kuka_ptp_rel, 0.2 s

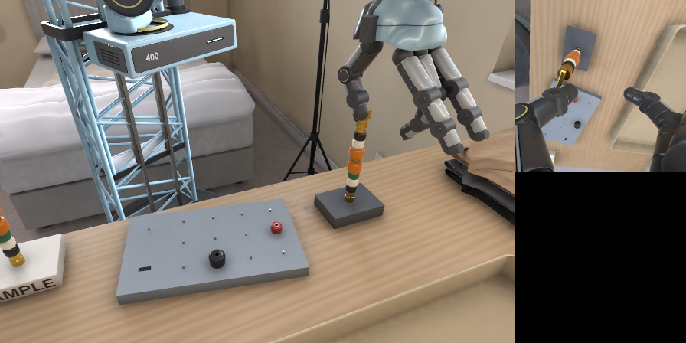R joints -40 48 -63 100 -130 -59 154, 746 -30 229, 6 -2 -100, 97 -24 7, 63, tips 0 -43 171, 30 124 157, 0 44 174, -30 124 157. Torso joints 511. Camera 929 -522 466, -56 61 -56, 75 66 -2

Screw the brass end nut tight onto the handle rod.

PTP_REL {A1 -2.01, A2 -0.86, A3 -0.68, A4 2.24, A5 0.00, A6 0.86, A7 0.05}
GRIP(64.7)
SET_thumb({thumb_x 0.0, thumb_y -1.1, thumb_z 0.8})
